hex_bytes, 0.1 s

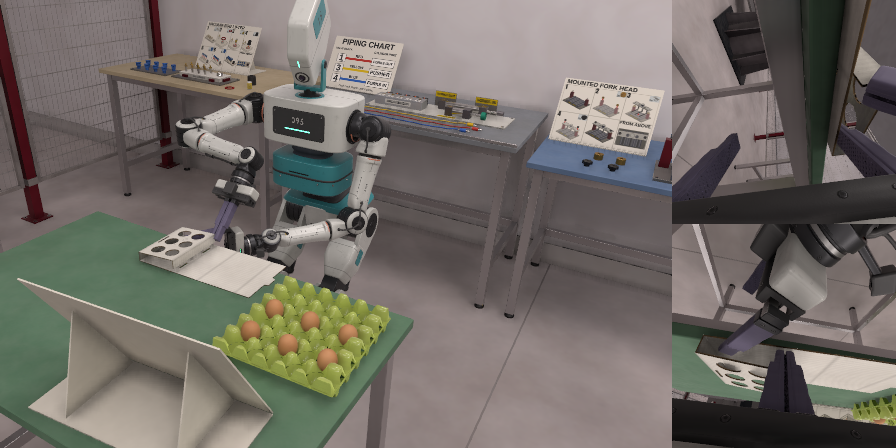R -320 786 1469, -33 70 -63, 89 1 -46, 2. L -406 874 1484, -87 2 -49, -2 -100 0, 128. Base. Camera 1613, 2 45 89, 100 -4 0

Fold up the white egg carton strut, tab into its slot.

81A80281A800800800FF8800800800800800800000800800800
